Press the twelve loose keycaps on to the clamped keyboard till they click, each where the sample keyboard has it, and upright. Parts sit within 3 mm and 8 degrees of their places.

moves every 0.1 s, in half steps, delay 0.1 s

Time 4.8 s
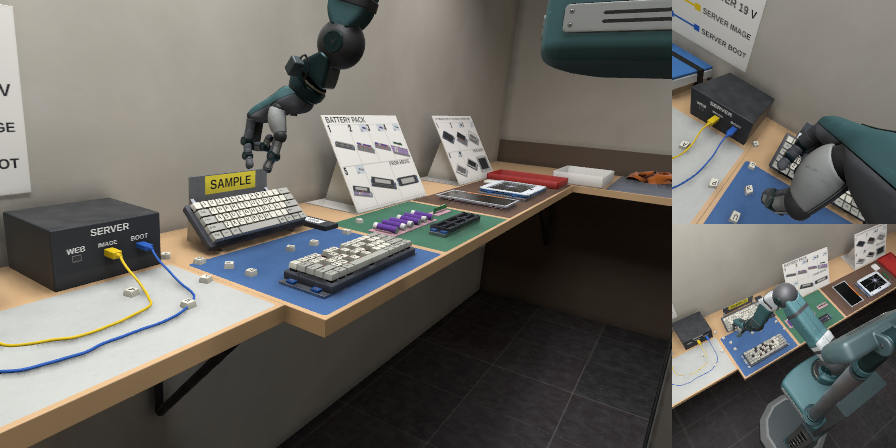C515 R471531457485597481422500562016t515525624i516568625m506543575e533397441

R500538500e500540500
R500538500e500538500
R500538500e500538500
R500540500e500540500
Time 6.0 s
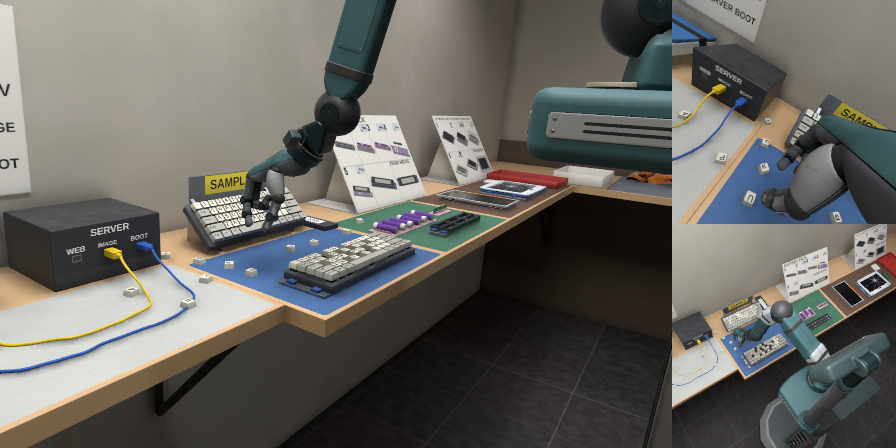C515 R471557457485597481422500562016t515525624i516568625m506543575e533424440

hold
hold
hold
hold
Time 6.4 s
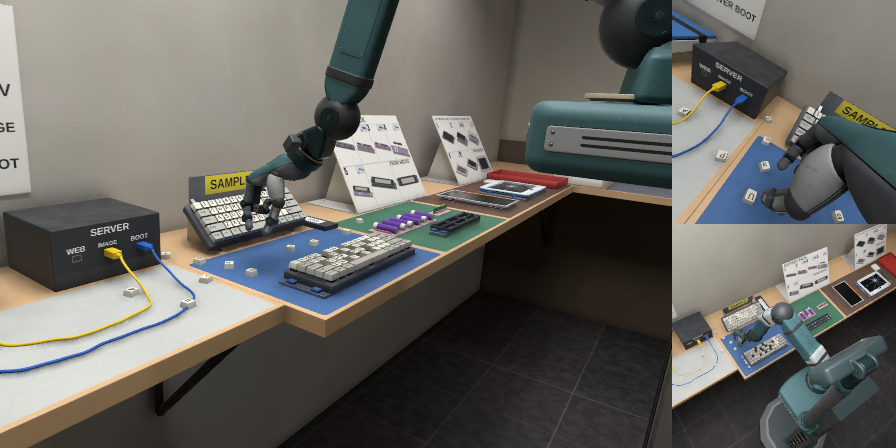C515 R471558457485597481422500562016t515525624i516568625m506543575e534426440

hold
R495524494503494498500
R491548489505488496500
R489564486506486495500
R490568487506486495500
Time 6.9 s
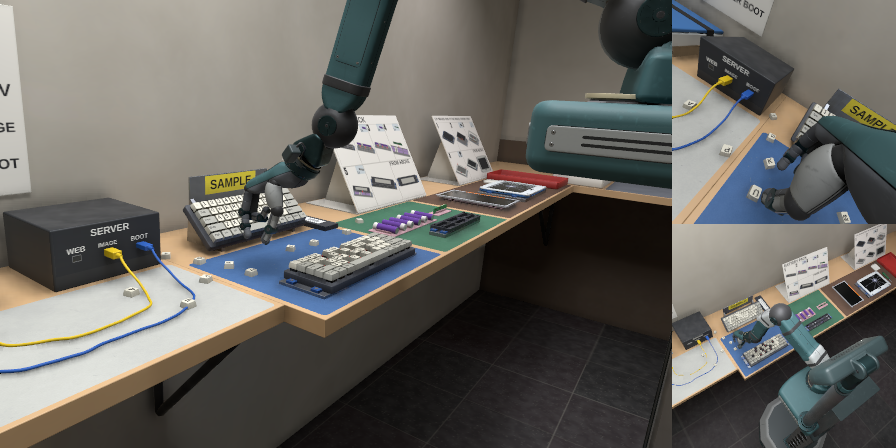C515 R470563456487598482419500559016t515525624i516568625m506543575e531430440

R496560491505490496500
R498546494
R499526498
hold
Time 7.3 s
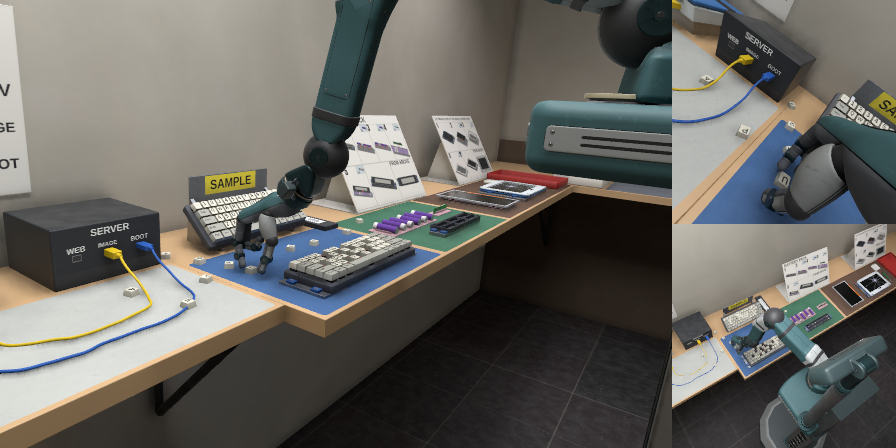C515 R469576454491598485415501553016t515525624i516568625m506543575e526440441

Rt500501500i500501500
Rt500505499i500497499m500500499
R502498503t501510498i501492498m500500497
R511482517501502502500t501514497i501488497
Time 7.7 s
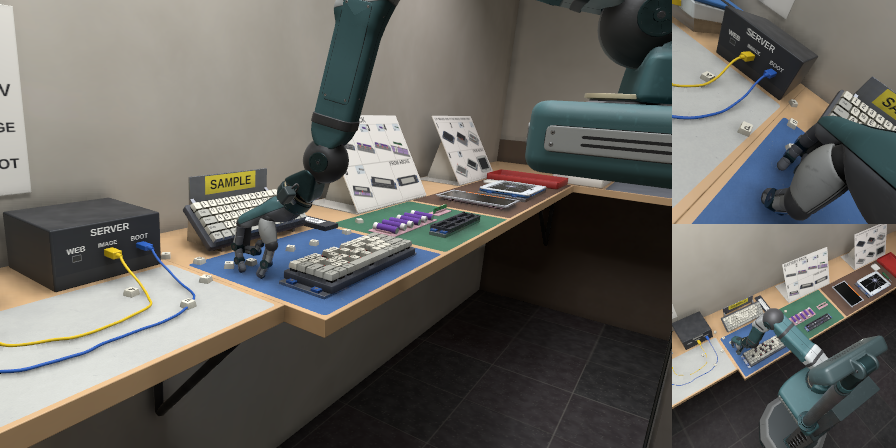C515 R469577454491598485415501553015t515525624i516568625m506543574e526441441

R523466533501508502500i501491498m500500497
R538462556500514500500t499492502i499507502m500500502
R548466572500518500500
R543476566500516500500
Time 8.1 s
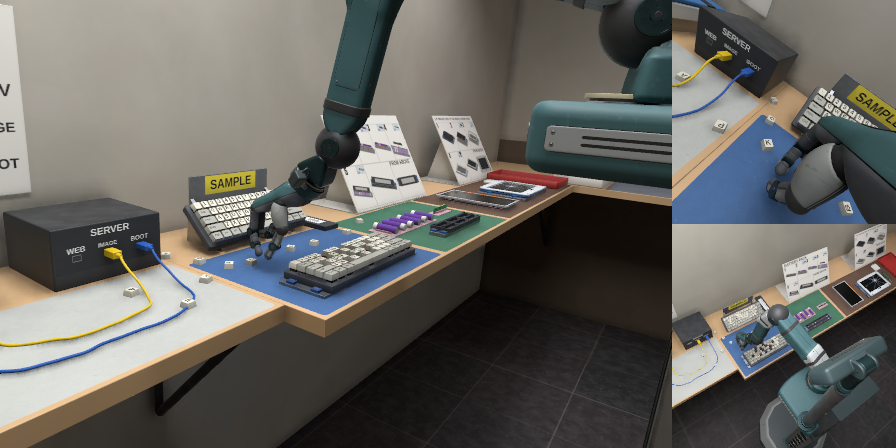C515 R475570463489598486419500559005t516533623i516562624m507543572e529436444

R532486548500512500500i499504501
R521496527
hold
R501500504
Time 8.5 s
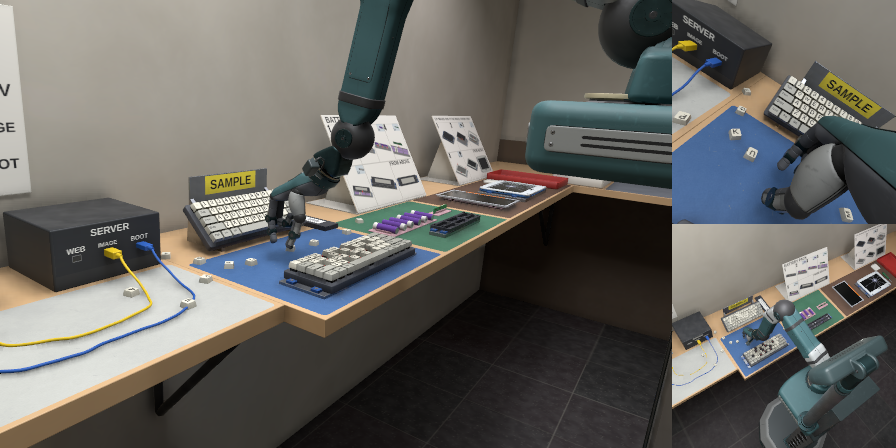C515 R481567471488598487424499565016t515525624i515568626m507543574e534432450

hold
hold
hold
R481506495494508505500
R460514490487514510500
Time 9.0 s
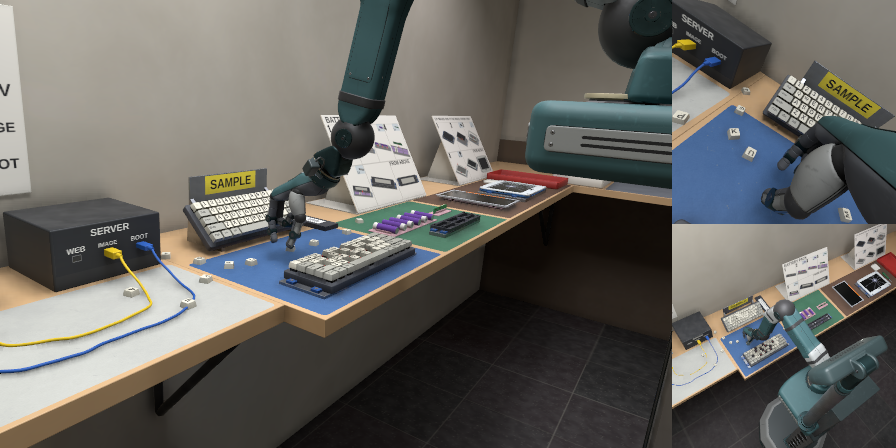C515 R481567471488598487424499565016t515525624i515569626m507543574e534432450

R447526487485516514500
R446532489487516515500
R461536492489512511500
R479534496493508508500
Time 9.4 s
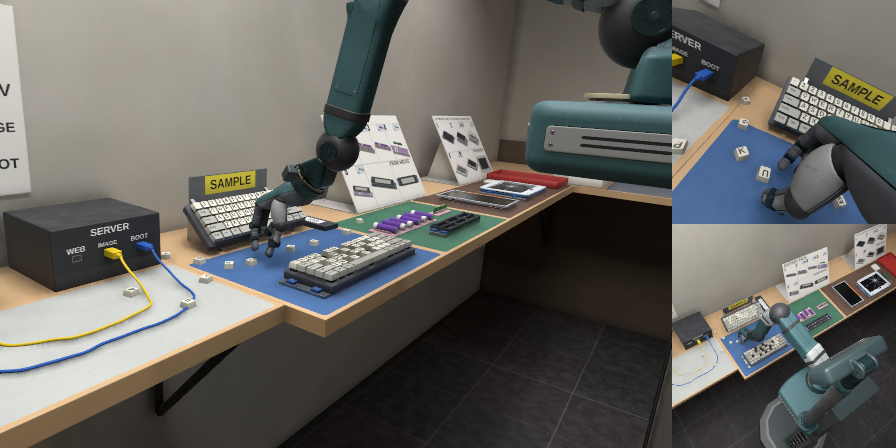C515 R472571469480596480431500572016t515525624i515569626m507543574e530440449

R493520498
R499506498
hold
hold
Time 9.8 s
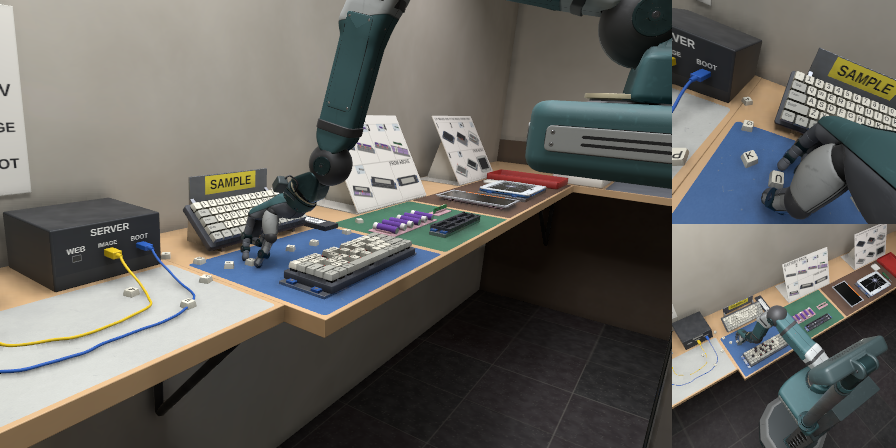C515 R467576468474594478435500576016t515525624i515568626m507543574e527445449

R500502503t500505500i500494500
hold
Ri500494500
Rt500505500i501494500
Rt500505500i501494500
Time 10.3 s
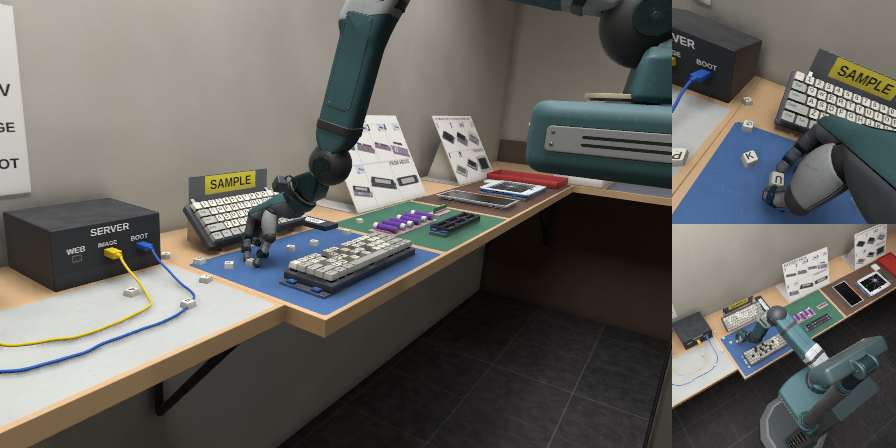C515 R467576468474594478435500576010t515528625i515563626m507543574e527445449

Rt500505500i501494500
R500502503t499506500i500495500
R500502503502498499500t499503499i500497499m500500499
R498502501507488492500
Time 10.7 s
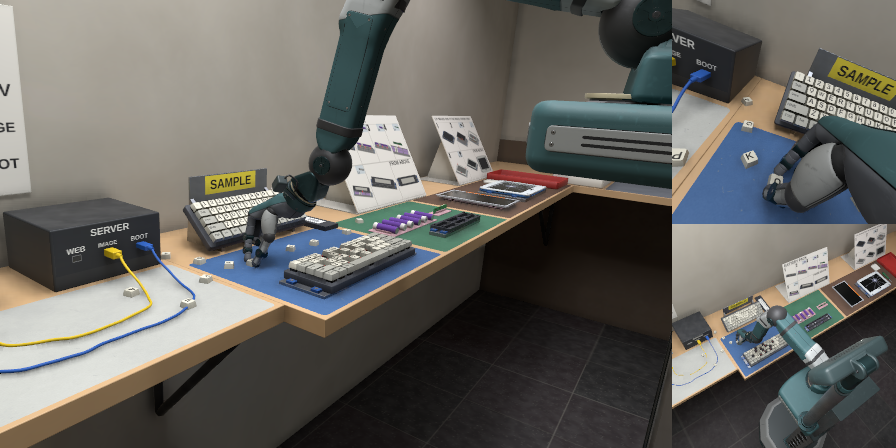C515 R467576468474594478435500576006t516530625i516558626m507543574e527445449

R497502500515476486500m500500498
R496502498524462479500t499503499
R495500496530450477500
R496500495534446479500
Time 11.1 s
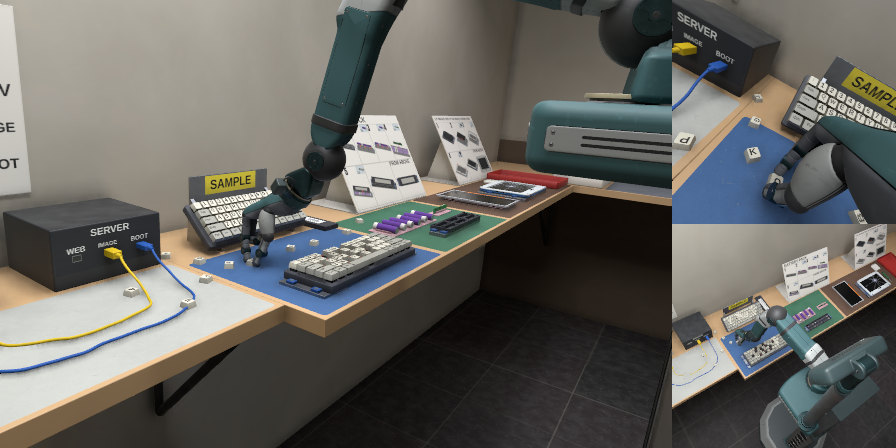C515 R467576468483597482426500567005t516530625i516558626m507543573e527444448

R497502492535444480500
R498502491536444485500
R500502493539446488500
R501504492540446492500
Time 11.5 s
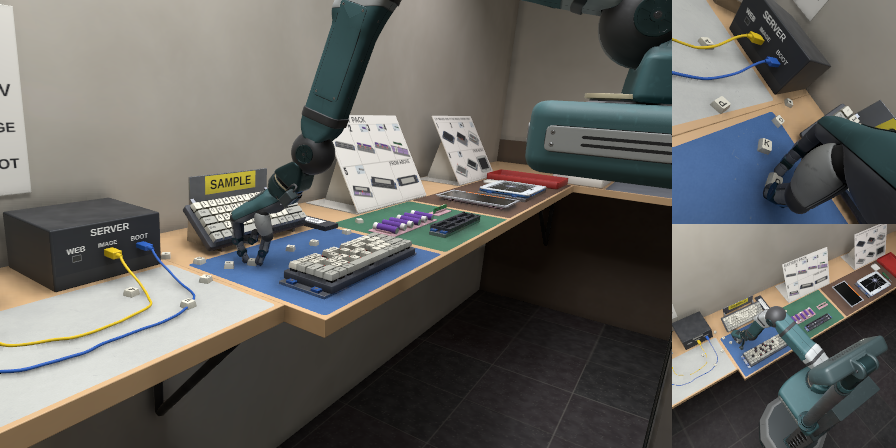C515 R467576468501600505405500532005t516531625i516558626m507543572e527443446

R503504490538450496500
R504504492532462498500
R502504496523474500500
R500504497511486501500
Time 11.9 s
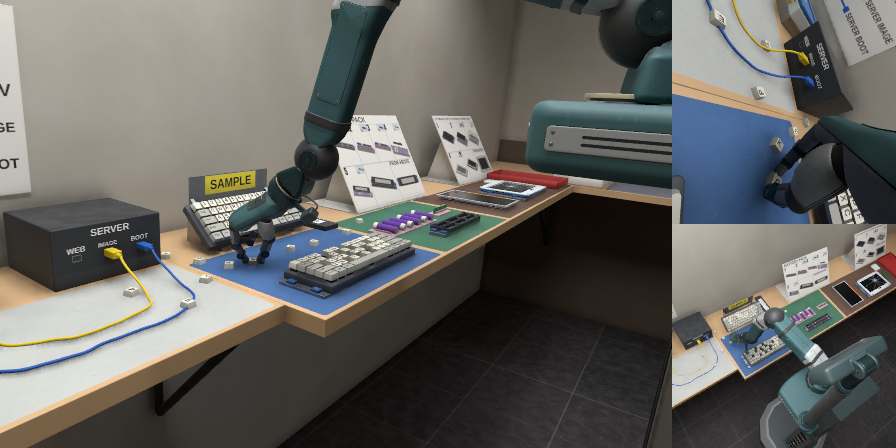C515 R467576468498593536400500492005t515531625i516558626m507543572e526443444

R500504497504496502500
hold
hold
R500502500t500502499i500498499
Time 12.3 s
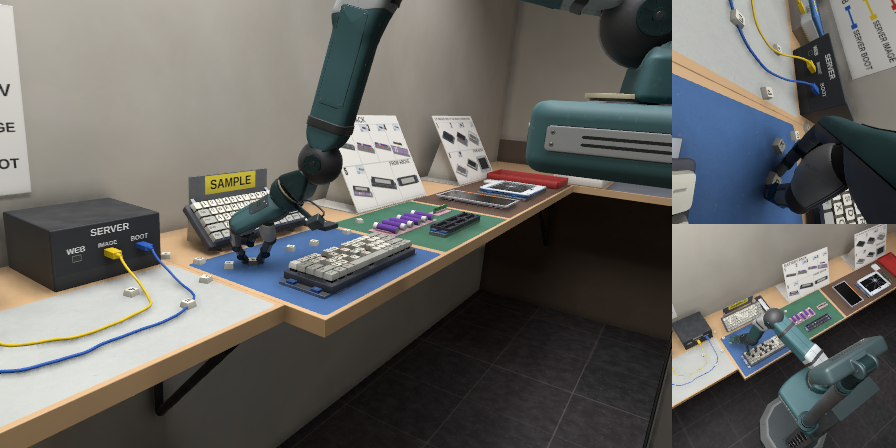C515 R467576467494591541401500486005t515531625i516558626m507543572e525444443

R500500500497502500500t500501500i500499500
R500498503489512499500t500499500i500501500
R498498504476526498500t500497500i500503500
R498496507466542501500t500495500i499505500
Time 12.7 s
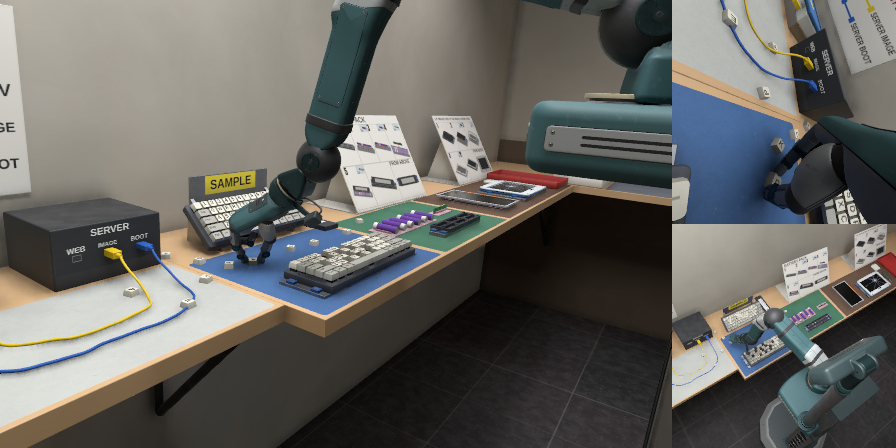C515 R467576468497593536400500492007t515530625i516559626m507543572e526443443

R499496508455556504500t500492500i499511500m500500501
R500496510450566511500t500497500i499509500
R503498510449574516500i500505500m500500502
R507500510451576525500
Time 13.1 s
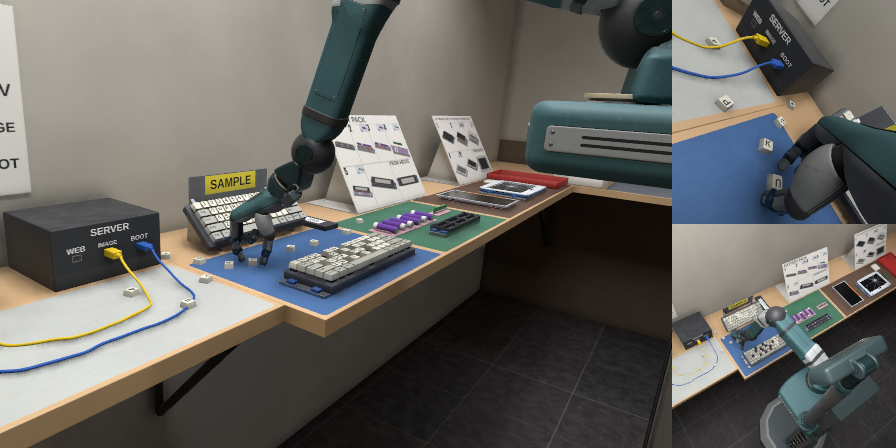C515 R467576468501600503406499535017t515524625i515568626m507543573e527443446

R510502510454576532500t500501500
R510504507456572541500
R512506503459566549500
R512508503465556552500
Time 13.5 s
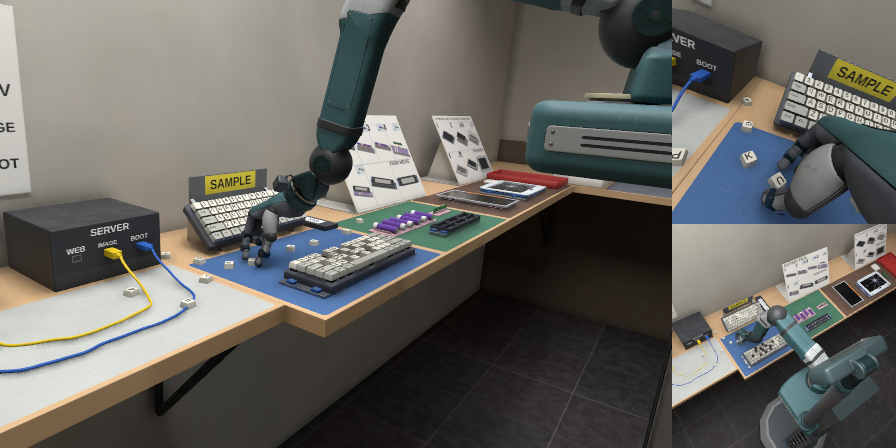C515 R467576468469592476439500579016t515525625i515569626m507543574e528444449

R512510503472544552500
R510508503480530543500
R506508501487518530500
R503506500495508516500
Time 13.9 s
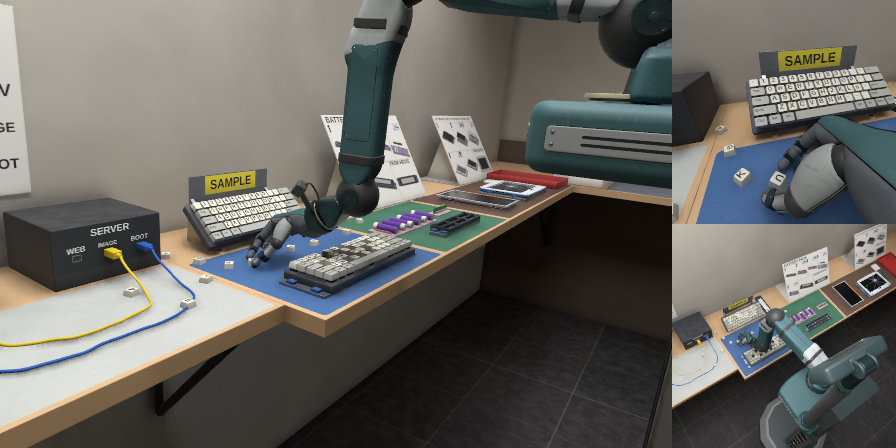C515 R468577469434570474464501593016t515525625i515569626m507543574e526453451

hold
R500502500
hold
Rt499505500i500493500
R501500502
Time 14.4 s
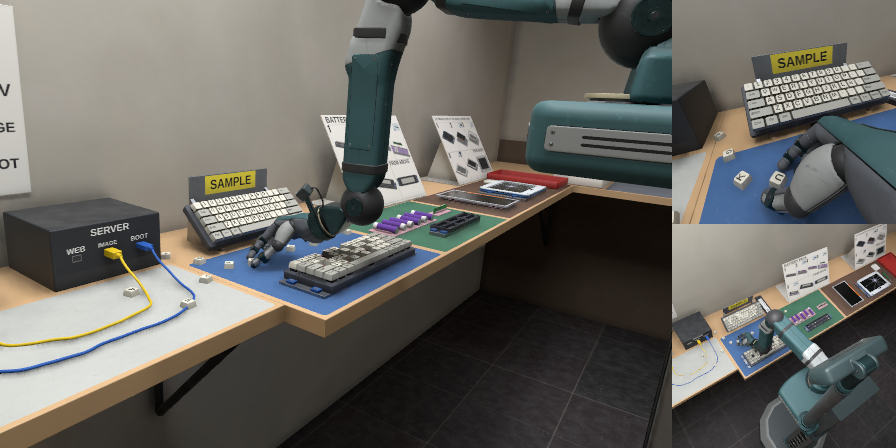C515 R468577469430567475467500594016t516525625i515569626m507543574e525457451

Rt499506500i500493500
Rt500505500i501493500
Rt500505500i501493500
Rt499505500i501493500
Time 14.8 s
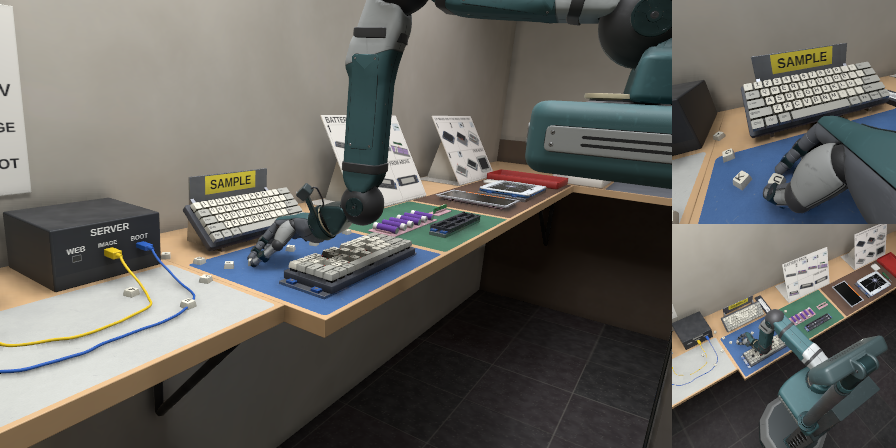C515 R468577469430567475467500594006t516531625i516560626m507543574e525456451

Rt499503499i500496499
Rm500500499
R500502500500500497500m500500498
R498500501505494486500
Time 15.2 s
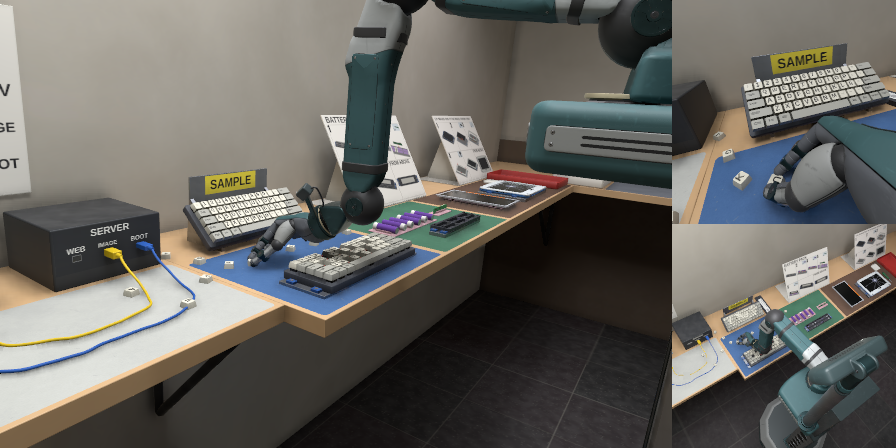C515 R468577469430567475466500594005t516531625i516558626m507543574e525456451

R496498501511484474500
R493498500518474461500
R493498500523466455500
R492498499526458455500
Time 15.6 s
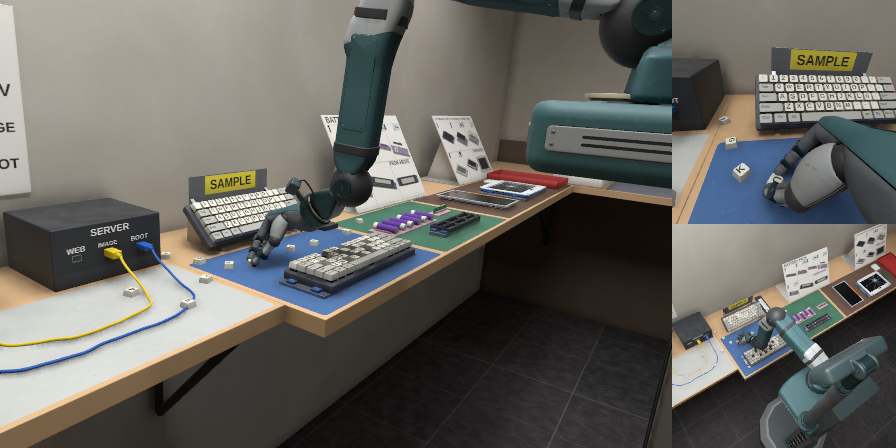C515 R468577469450583474453500588005t517531625i516558626m507543572e526450451

R493498498528454458500
R493500498530450464500
R492500496533448470500
R494500495533446474500
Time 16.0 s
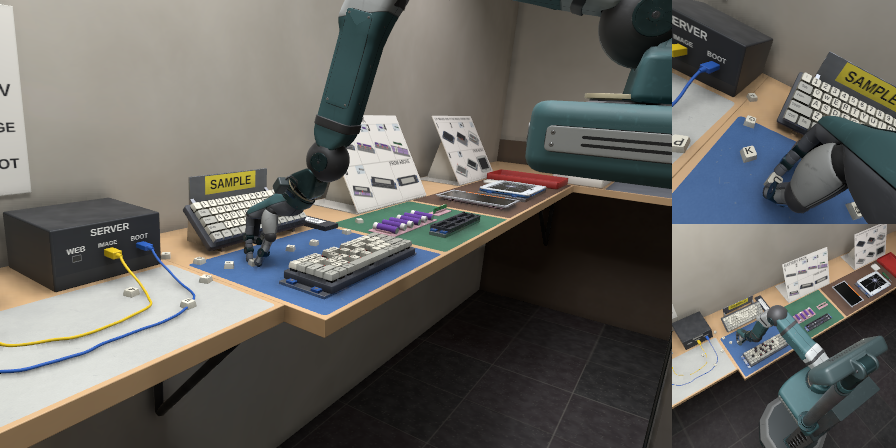C515 R468576469484597483425500567005t516531625i516558626m507543572e528444449

R495502494534446479500
R494502492535446483500
R496502491536444485500
R498504491539444488500
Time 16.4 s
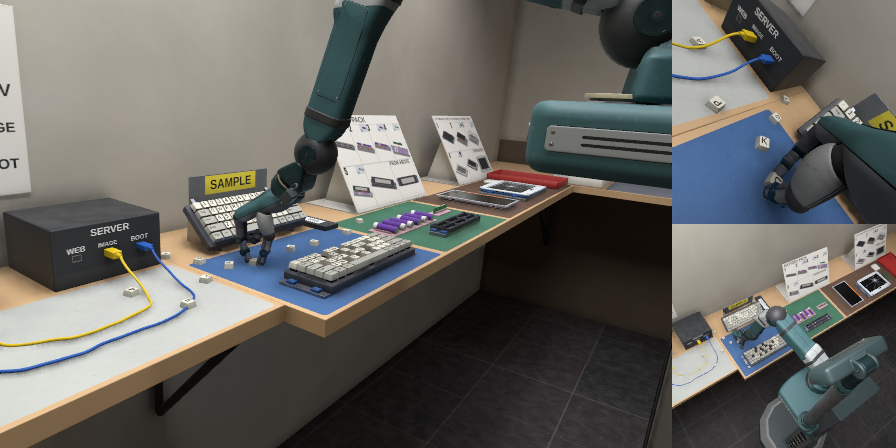C515 R467576469502600506405500531005t515531625i516558626m507543572e527443447

R501504492541446494500
R503506490542450498500
R503506490541454501500
R502506493532464503500
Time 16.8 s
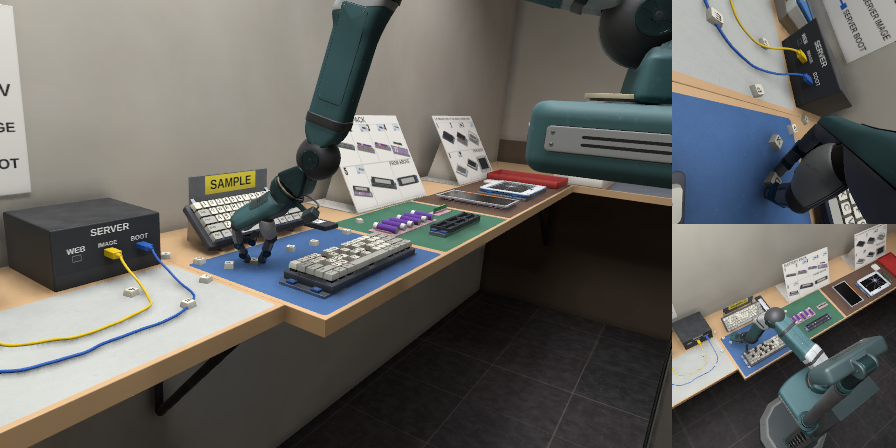C515 R468576468497593536400500492005t515531625i516558626m507543572e526443444

R502506496524476505500
R500504497512488503500
hold
R500504500500500500500
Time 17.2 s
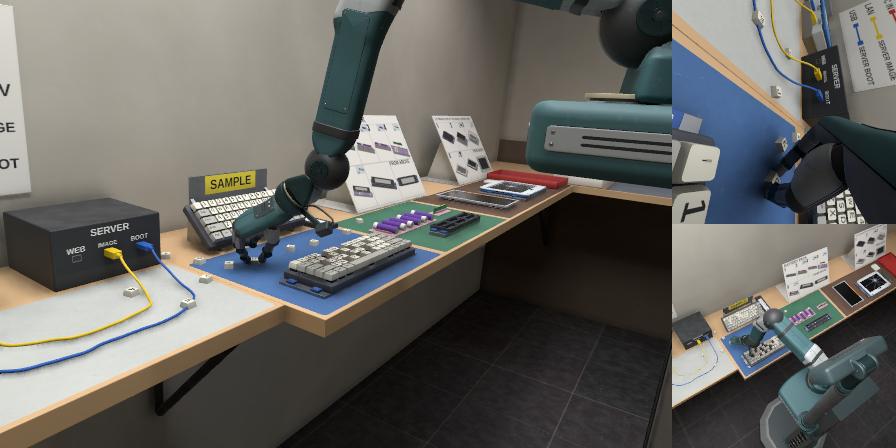C515 R468576468489587549403500477005t515531625i516558626m507543572e525445443

hold
R500502500t501502499i500498499m500500499
Rt500501500i500499500m500500499
R500500500497502500500t500499500i500501500m500500501
R498498501489510499500t500497500i500503500m500500501
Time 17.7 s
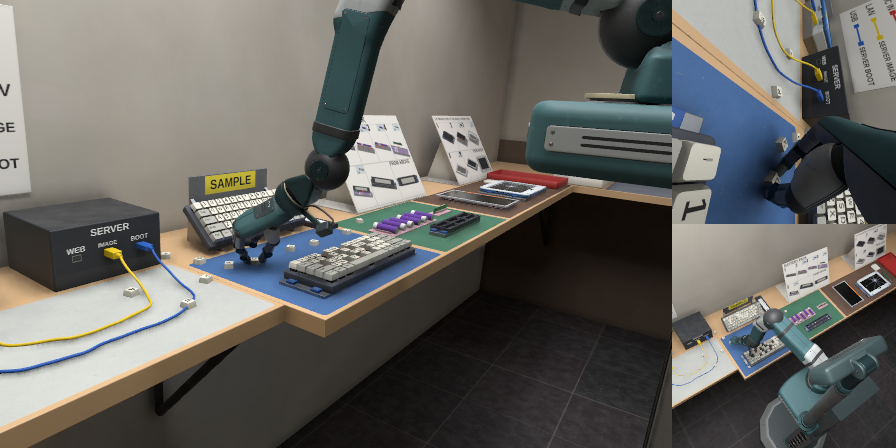C515 R468576468489586549403500477005t515531624i516558626m507543572e525445443

R497498502478522497500t500495500i499505500
R495496506468534497500t500492500i499512499m500500501
R496496508459546499500t500496500i499513499
R499496511452558504500t500499500i500508499
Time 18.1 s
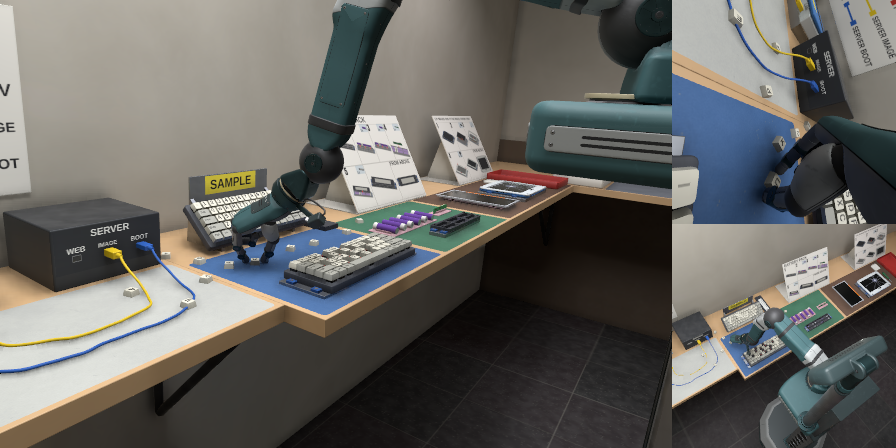C515 R468576468497593537400500492013t515526625i515563626m507543573e526443444

R501496512449566509500i500501500
R503496510451570515500i500497501m499500501
R504498509453572521500t500501500
R509502508456570528500i500498500
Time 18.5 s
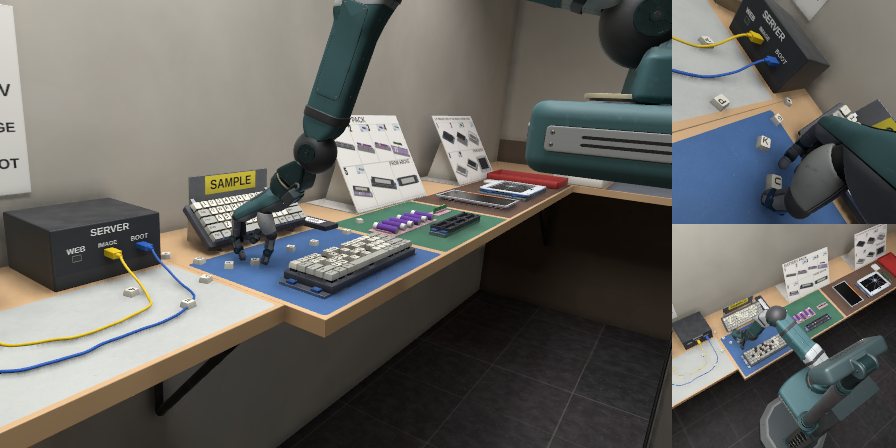C515 R468576469502600506405500532018t515524625i515571625m507543573e527442447

R510504507458568534500
R511506504462564542500
R511506504464560548500
R512508503469548549500
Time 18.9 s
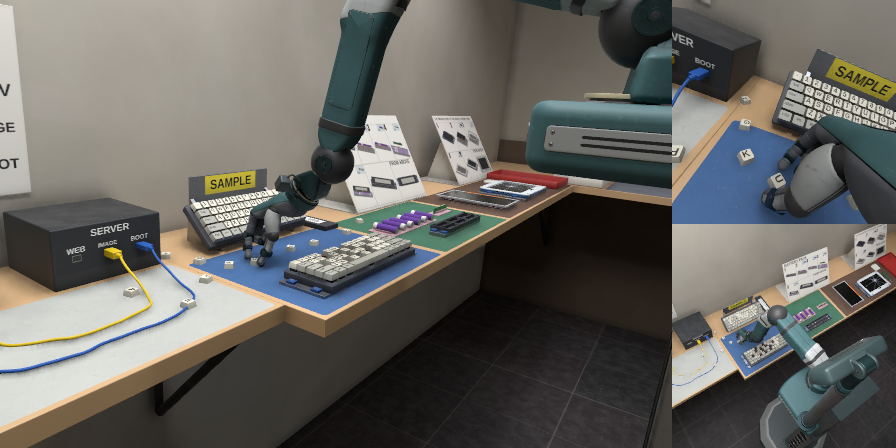C515 R468576469470592477439500579016t515525625i515569626m506543574e528445449

R511510501475538547500
R508508501484526538500
R506506501491516527500
R503504500497508515500
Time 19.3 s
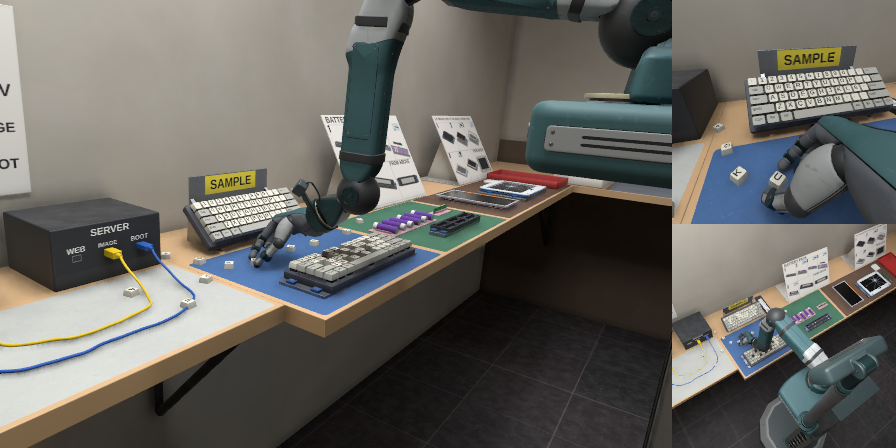C515 R469577469438574474463501593016t515525625i515569626m506543574e526454451

R500502500499502506500
R500502500
hold
Rt500506500i500494500
R503502500
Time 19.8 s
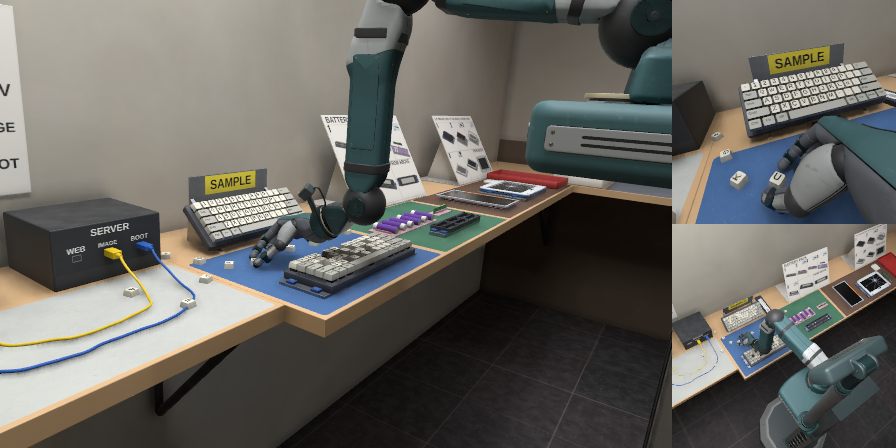C515 R469577469430567475467500594016t515525625i515569626m506543574e526456452

R504502502i500494500
R504500502t499506500i500494500
Rt499505500i501494500
Rt499505500i501494500
